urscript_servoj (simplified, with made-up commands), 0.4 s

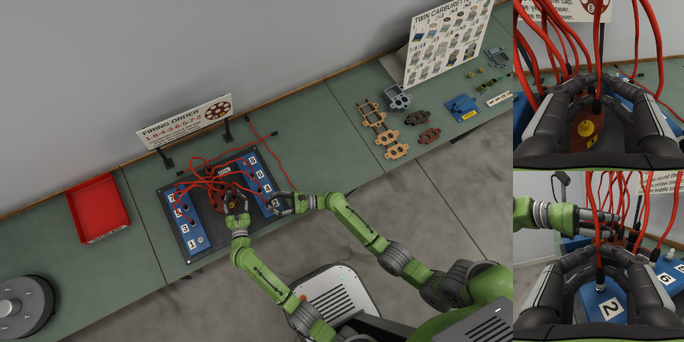R joints -17 -10 59 46 95 -57 26, 597 156 135, 42 90 -9, 91 -42 0, 2, tips 18 -9 146, 18 9 147, -18 13 146, -18 -9 146. L joints 21 -15 57 64 73 -53 48, 691 268 157, 94 -29 -17, -30 -95 0, 3, tips 19 10 147, 18 -9 148, -18 -12 146, -18 9 146. Torso joints 612. Base. Camera 387 358 1354, 28 -17 -95, -45 -89 3
right: servoj([-0.2963, -0.1788, 1.0368, 0.7951, 1.6496, -0.9977, 0.4471])
right: rq_move(251)
right: set_thumb([0.018, -0.009, 0.146])
right: set_index([0.018, 0.009, 0.147])
right: set_middle([-0.018, 0.013, 0.146])
right: set_ring([-0.018, -0.009, 0.146])
left: servoj([0.3656, -0.2612, 0.9868, 1.1192, 1.2681, -0.9282, 0.8302])
left: rq_move(249)
left: set_thumb([0.019, 0.010, 0.147])
left: set_index([0.018, -0.009, 0.148])
left: set_middle([-0.018, -0.012, 0.146])
left: set_ring([-0.018, 0.009, 0.146])
set_torso([0.612])
set_base([0.000, 0.000, 0.0000])

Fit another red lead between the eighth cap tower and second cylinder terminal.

right: servoj([-0.2870, -0.1922, 1.0415, 0.8046, 1.6511, -1.0091, 0.4487])
right: rq_move(199)
right: set_thumb([0.018, -0.021, 0.147])
right: set_index([0.018, 0.022, 0.146])
right: set_middle([-0.018, 0.021, 0.147])
right: set_ring([-0.018, -0.022, 0.147])
left: servoj([0.3773, -0.2836, 0.9931, 1.1371, 1.2775, -0.9423, 0.8290])
left: rq_move(200)
left: set_thumb([0.019, 0.021, 0.146])
left: set_index([0.018, -0.022, 0.146])
left: set_middle([-0.018, -0.021, 0.146])
left: set_ring([-0.018, 0.021, 0.147])
